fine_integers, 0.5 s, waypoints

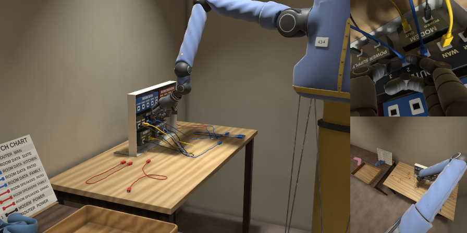R 380 -901 1002, 21 -69 -69, 94 -5 33, 0, tips 0 -25 167, 15 1 170, -15 -25 119. Base. Camera 1989 820 1573, -70 -68 -23, -69 72 0
38029,-90071,100238,18228,15157,-3986,0,0,-2520,16667,1517,80,17042,-1517,-2539,11879,0,0,0

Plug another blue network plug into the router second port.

38011,-90713,100092,18181,15092,-4035,25,0,-458,15806,1517,-2254,15556,-1517,-2541,11863,-40,-25,2
